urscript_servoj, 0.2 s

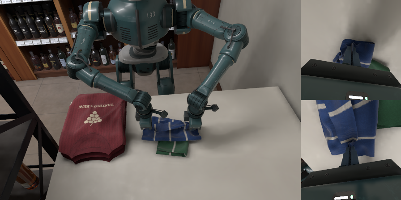R joints 85 8 -106 74 -83 71 -21, 468 17 823, -10 7 -99, 99 -8 -11, 3. L joints 97 35 -124 85 -75 65 129, 487 217 823, -11 -1 -99, 99 -8 -11, 3. Torso joints 376. Base. Camera 1088 51 1678, -68 -2 -73, 4 100 -6
servoj([1.4825, 0.1411, -1.8465, 1.2912, -1.4445, 1.2467, -0.3642]) # right
rq_move(248) # right
servoj([1.6965, 0.6146, -2.1650, 1.4915, -1.3177, 1.1335, 2.2496]) # left
rq_move(248) # left
set_torso([0.376])
set_base([0.000, 0.000, 0.0000])

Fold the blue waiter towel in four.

servoj([1.4911, 0.1310, -1.8772, 1.3194, -1.5025, 1.2193, -0.3093]) # right
rq_move(255) # right
servoj([1.7080, 0.6299, -2.1841, 1.5436, -1.3836, 1.0776, 2.3062]) # left
rq_move(252) # left
